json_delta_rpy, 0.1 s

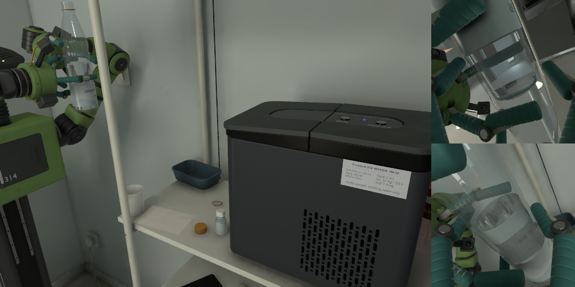R 396 84 406, 3 100 -5, 100 -3 -1, 81. L 420 52 438, 96 -15 -23, 15 99 -1, 102. Camera 1162 -434 530, -53 77 -35, 83 56 -4

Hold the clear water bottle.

{"right": {"grip": 0.75}}
